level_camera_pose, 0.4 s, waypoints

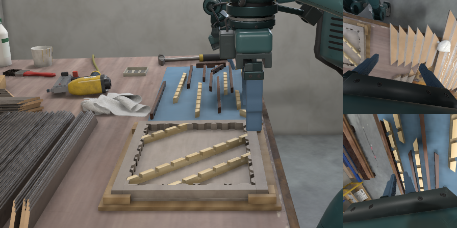R 200 422 1835, 35 94 -5, -93 35 11, 20. L 106 249 791, 0 100 1, -8 1 -100, 110. Base. Camera 516, -1 30 95, 100 4 0
R550605709535594495407535511020 L526562448500600501492501400110 B500500500

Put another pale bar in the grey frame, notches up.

R552608718537593497407537507020 L527563448500600500493500400110
